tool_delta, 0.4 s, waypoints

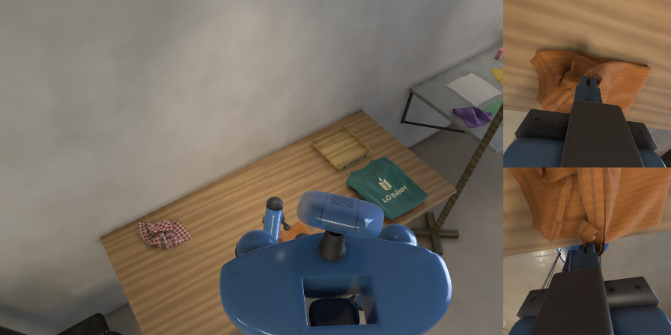R 156 1789 911, -3 100 6, 85 -1 53, 3. L 45 1786 1101, -4 100 7, 85 0 53, 4. Base. Camera 2741, -2 77 64, 100 3 0

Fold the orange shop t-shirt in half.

R499478540501504499503 L496464540500504499496 B500500500
